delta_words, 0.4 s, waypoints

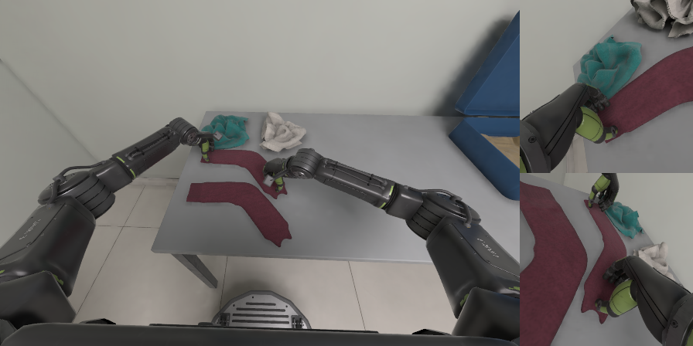R 48 554 414, -1 100 0, -52 -1 85, 42, tips 15 18 124, 21 75 125, 4 75 125, -13 76 122, -28 78 110. L -213 556 572, 0 100 0, -9 0 -100, 41, tips 15 -18 125, 21 -75 125, 4 -75 125, -13 -76 122, -28 -78 109. Base. Head 1 50. Camera 1332, 0 77 64, 100 0 0

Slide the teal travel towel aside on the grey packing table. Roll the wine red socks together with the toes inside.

R down 6 close 1t500500500i500500500m500500500r500500500l500500500 L down 3 near 1 tipaway 0 open 1t500500500i500500500m500498501r500500500l500500500 B500500500
